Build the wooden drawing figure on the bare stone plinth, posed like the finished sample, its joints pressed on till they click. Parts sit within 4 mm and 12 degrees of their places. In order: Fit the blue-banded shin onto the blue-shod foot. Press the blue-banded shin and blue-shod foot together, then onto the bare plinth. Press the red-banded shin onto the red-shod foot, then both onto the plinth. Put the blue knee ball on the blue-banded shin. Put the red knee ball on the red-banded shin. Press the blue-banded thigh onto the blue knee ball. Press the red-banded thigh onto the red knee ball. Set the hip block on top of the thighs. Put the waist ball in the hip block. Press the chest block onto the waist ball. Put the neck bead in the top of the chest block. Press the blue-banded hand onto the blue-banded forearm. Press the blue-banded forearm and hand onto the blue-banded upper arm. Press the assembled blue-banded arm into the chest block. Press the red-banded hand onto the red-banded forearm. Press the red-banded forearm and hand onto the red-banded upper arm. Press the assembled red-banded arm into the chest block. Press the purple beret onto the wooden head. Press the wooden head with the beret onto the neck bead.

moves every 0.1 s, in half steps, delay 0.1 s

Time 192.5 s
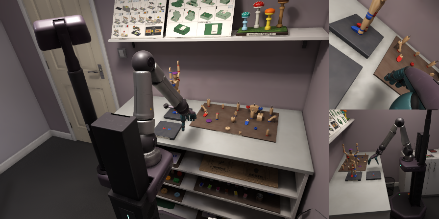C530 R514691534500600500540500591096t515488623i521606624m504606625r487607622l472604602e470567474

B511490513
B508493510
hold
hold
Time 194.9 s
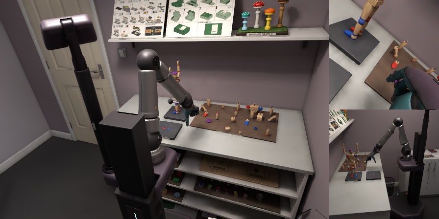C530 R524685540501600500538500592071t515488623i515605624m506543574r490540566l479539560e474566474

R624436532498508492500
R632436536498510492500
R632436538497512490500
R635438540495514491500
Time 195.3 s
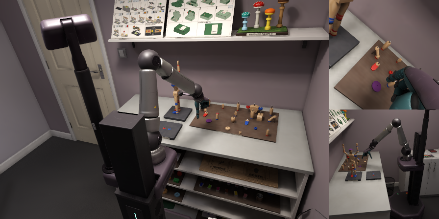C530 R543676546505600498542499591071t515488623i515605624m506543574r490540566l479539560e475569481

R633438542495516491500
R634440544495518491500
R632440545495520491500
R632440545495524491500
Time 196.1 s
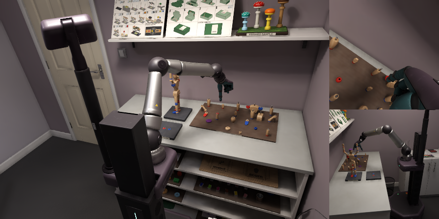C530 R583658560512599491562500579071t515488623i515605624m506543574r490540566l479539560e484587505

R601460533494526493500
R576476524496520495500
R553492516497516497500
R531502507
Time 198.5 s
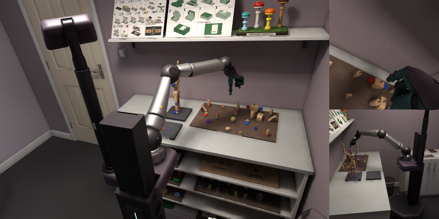C530 R596656565510599490566501575071t515488623i515605624m506543574r490540566l479539560e496597510

R517466524523470481500
R529452527527472471500e509478474
R542440521529476462500e508480477
R551430516526480455500e506480477
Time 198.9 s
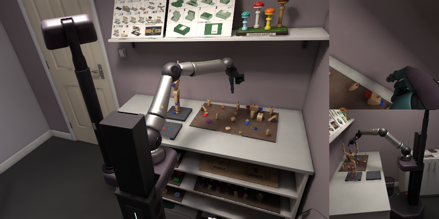C530 R601649571525597507552481583071t515488623i515605624m506543574r490540566l479539560e497593506

R559420503525488449500e505476474
R565414487522496446500e506474471
R571414471519504444500e506474469
R573416451513514446500e505474467
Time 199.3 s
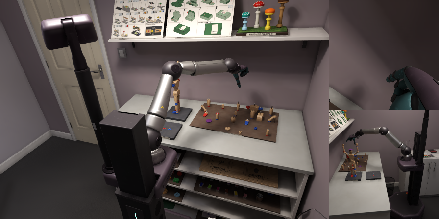C530 R610637571547587518542460582071t515488623i515605624m506543574r490540566l479539560e498589501

R574424432506524448500e504474465
R570432419500532452500
R560442422496542459500e502480472
R547458438494548473500e503488482
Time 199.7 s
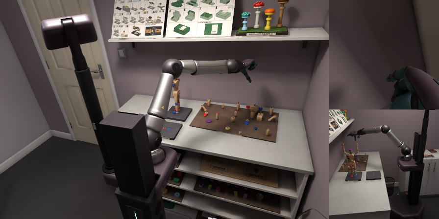C530 R624625560571569511542446573071t515488623i515605624m506543574r490540566l479539560e499585496

R526482459492554488500e506496492
R503514474490554507500e508502498
R481546485488548524500e511508501
R463574496488536539500e520512498
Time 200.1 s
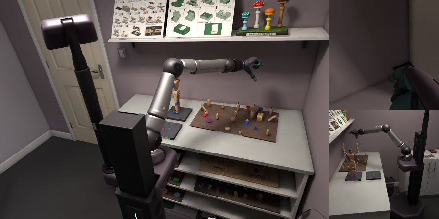C530 R625626555570571488561450562071t515488623i515605624m506543574r490540566l479539560e500585495

R450592508490522551500e529514493
R441600519492510559500e536514489
R434596530495500562500e538514487
R429586535499492561500e538514487
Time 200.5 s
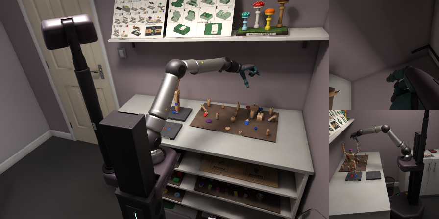C530 R617640556549585481575470559071t515488623i515605624m506543574r490540566l479539560e504586494

R426572538502488556500e535514485
R428556538502484549500e532512487
R433542534502484543500e526512488
R442530530504484536500e522510491
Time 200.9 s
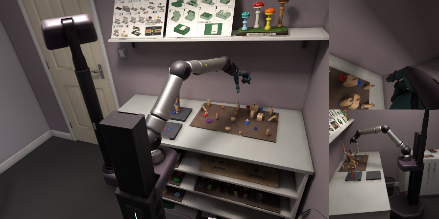C530 R604651563523596483576493565071t515488623i515605624m506543574r490540566l479539560e509588492

R454520522504486528500
R467510516504490520500
hold
hold
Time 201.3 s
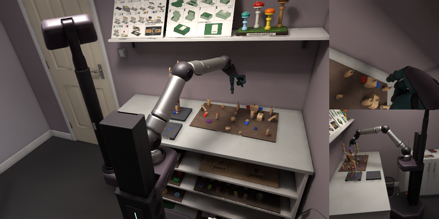C530 R599653566514598485573500569071t515488623i515605624m506543574r490540566l479539560e511589491

hold
hold
hold
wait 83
B504496499
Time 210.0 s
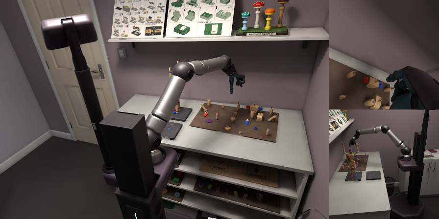C530 R599653566514598486573500569071t515488623i515605624m506543574r490540566l479539560e511589491

B512488497
B521478494
B524475494
B518480495
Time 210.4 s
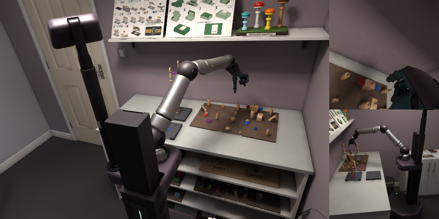C530 R610654568514598485573500568071t515488623i515605624m506543574r490540566l479539560e521589494

R497498497
hold
hold
hold
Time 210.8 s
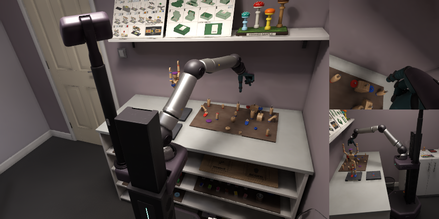C530 R612653567514598486574500568071t515488623i515605624m506543574r490540566l479539560e523588494

hold
hold
hold
hold
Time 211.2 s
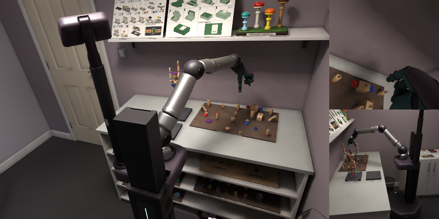C530 R613653568513598485574500568071t515488623i515605624m506543574r490540566l479539560e524589494

R504492501498498499500t500503501i500494501
R511490503494498495500t500512502i500483502
R526496505489494491500t500511501i500484501
R543512506483490484500t500512500i500487500
R564534504475486480500t500509500i500488500
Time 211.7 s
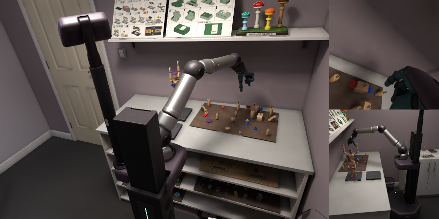C530 R616653568517597481572500569050t515500625i515588625m506543574r490540566l479539560e525592496

R582552501472482475500t500511500i500487500
R594566495471480471500t500512500i500488500
R604572491472478469500t500510500i500495500
R606576486472476469500t500510500i500495500
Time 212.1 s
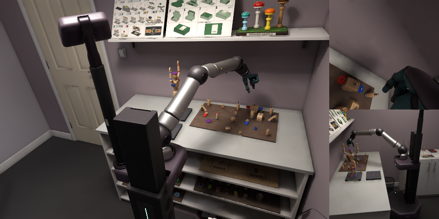C530 R628660569530591471566502575032t515512625i515575625m506543574r490540566l479539560e532604502

R606578484473474466500t500509500
R601578483475472466500t500504499i500492499l500500499
R597576484477470465500t502521495i503475493m500500498r500500498l500500498
R588574489480468466500t500507499i500493499m500501500r499500500l500500499
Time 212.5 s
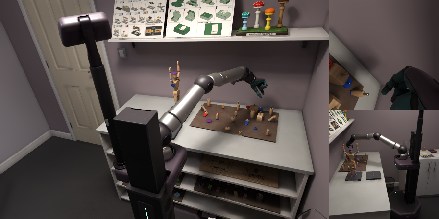C530 R647673566552578465554502584014t516524624i516563624m506543574r490540565l478539559e539618504

R580570495484468465500t502523494i503483494m500500498r500500498l501501498
R563564500487470468500t499491502i498515503m500500501r500500501l501500501
R546556507490472472500i498514503
R526546511493478477500
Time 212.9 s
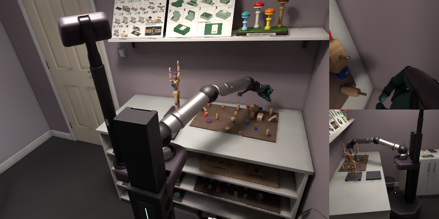C530 R658682567567567468542501591003t516533622i517560623m506543573r490540565l479539559e544631504

R513536509i499505501
hold
R499510502499496496500
R498502501
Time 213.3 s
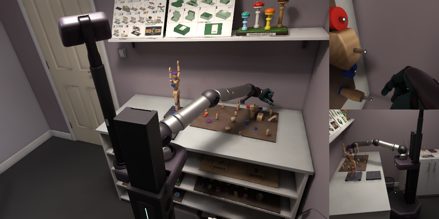C530 R661687568575560472535500594019t515523624i515570625m506543574r490540566l479539560e545635504

hold
hold
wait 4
R495496497
hold
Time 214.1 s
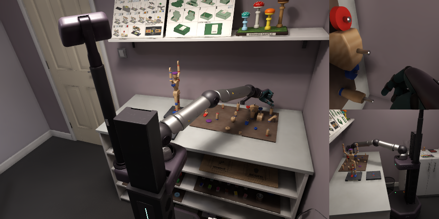C530 R661687568575560472534500594019t515523624i515570625m506543574r490540566l479539560e545635504

hold
hold
hold
R498510499
R498522499
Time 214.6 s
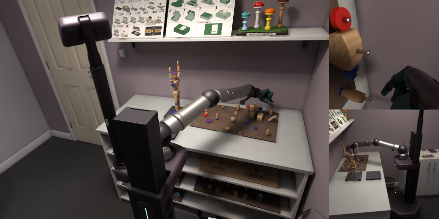C530 R661687568575560472534500594019t515523624i515570625m506543574r490540566l479539560e545634504

R497534497
R497540497
R497542497
R497542497
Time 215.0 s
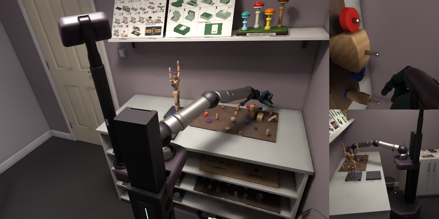C530 R660692568575560472534500594019t515523624i515570625m506543574r490540566l479539560e545638505

R498534499502500499500
R498526499
R497516497
hold
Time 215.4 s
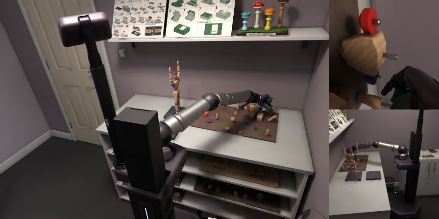C530 R660698568575560473534500594019t515523624i515570625m506543574r490540566l479539560e545641505

R497502497
Rt500505500i500496500
hold
Ri500495500
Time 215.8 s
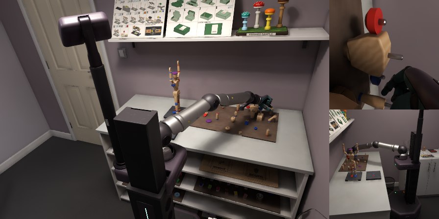C530 R660699568575560473534500594014t515526624i515568625m506543574r490540566l479539560e545641505

Rt500504500i500495500
Ri500495500
Rt500503500i500495500
Rt500503500i500495500
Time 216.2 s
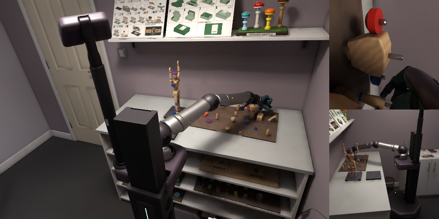C530 R660699568575560473534500594008t515529624i515563626m506543574r490540566l479539560e545641505

Rt500503499i500496499
Rt501509497i502491496m500500498r500500498l500500498
Rt501516495i502485494m500500497r500500497l500500497
Rt501516495i502485494m500500497l501500497
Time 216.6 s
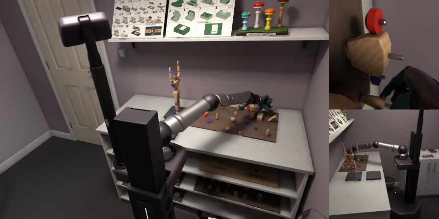C530 R660699568575560473534500594007t515530624i516561625m506544573r490540565l479539559e545641505

Rm500500497r500500497l501501497
Rm500500497r500500497
Rm500500497l500500498
Rm500500497r500500497l500500498
hold
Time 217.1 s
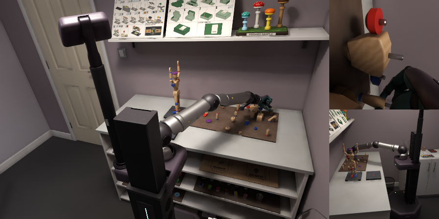C530 R660699568575560473534500594006t515531624i516561625m506544567r490540560l479540554e545641505

Rm500500497r500501497l500501498
R498496499
R498486499m500500497l500501498
R497474497
R490454493500502500500m500501498r500501499l500501499
R477436484500504500500
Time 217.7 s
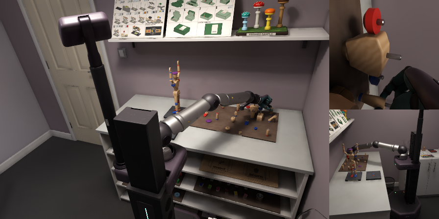C530 R660697568575560473534500594006t515531624i516561625m506544564r490541557l478541551e545639505

R452422470500512500500
R424414455502518499500r499501499
R398420444502528501500
R381430437502534501500
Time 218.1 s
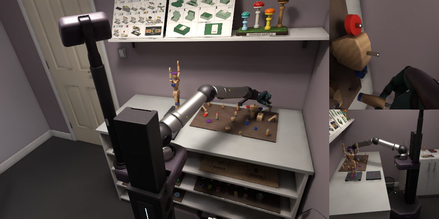C530 R653686564574560469539499592006t515531624i516561625m506545563r490542556l478542551e534619511

R369450443502542499500
R360470456502546499500
R357496475499550498500
R362518490498548499500
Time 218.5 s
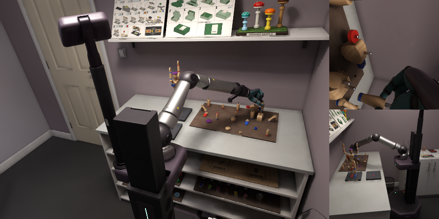C530 R634680555566561456557498582006t515531624i516561625m506545563r490542556l478542551e510610522

R389540497496542499500
R419552501496530501500
R453552497496520501500
R477544494
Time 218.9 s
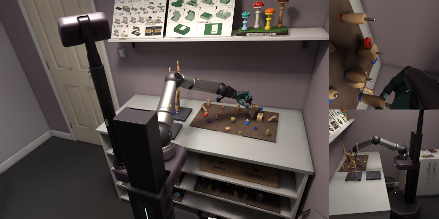C530 R617685554556561443572499569006t515531624i516561625m506545563r490542556l478542551e497615529

R490530495
R497516497
hold
hold
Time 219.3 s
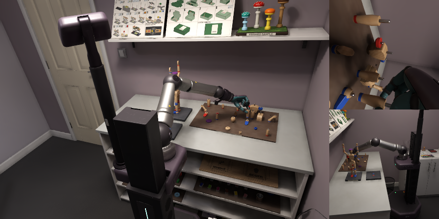C530 R616689553553560441574500567006t515531624i516561625m506545563r490542556l478542551e496618530

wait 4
R502500499
hold
hold
hold
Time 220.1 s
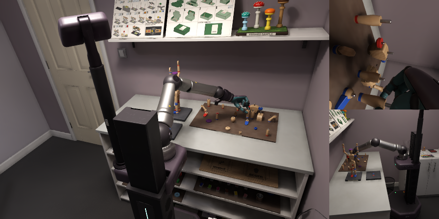C530 R616690554553560440574500567006t515531624i516561625m506545563r490542556l478542551e497618530

hold
R499506496
R499512496502500499500
R500516494
R503514495
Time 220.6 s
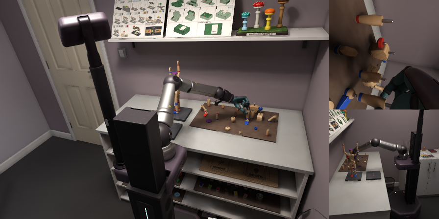C530 R616691553553560441574500567006t515531624i516561625m506545563r490542556l478542551e496619531

R503512495
R501510496
hold
hold
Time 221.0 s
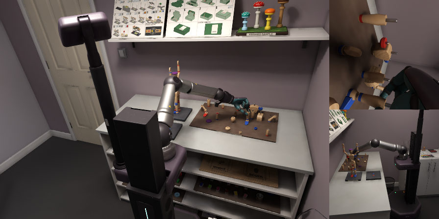C530 R616693553554560441574499567006t515531624i516561625m506545563r490542556l478542551e497620531

R499500498
hold
hold
R501502498t502526490i504476490m500500501r500501500
R501504498t504537482i507465481
